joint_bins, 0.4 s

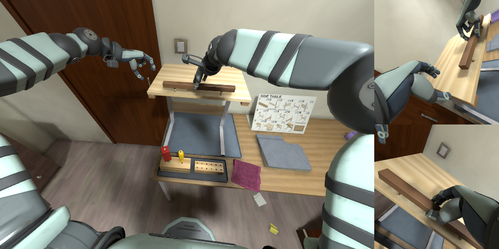R joints 146 -2 37 74 25 -30 11, 608 18 541, 2 31 -95, 100 -3 1, 15, tips 14 23 104, 20 50 105, 5 50 105, -9 37 47. L joints 147 33 21 72 -8 -43 -43, 628 226 576, 20 -28 -94, -73 59 -33, 50, tips 13 -8 104, 20 -71 105, 5 -71 105, -8 -34 55. Torso joints 828. Base. Head 6 48. Camera 134 9 819, 67 6 -74, 10 -100 0

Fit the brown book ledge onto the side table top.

127 128 128 128 128 127 128 2 128 128 128 128 128 128 128 128 128 128 128 128 128 128 128 128 128 128 128 158 128 128 128 128 128 128 128 128 128 128 128 128 128 128 128 128 128 128
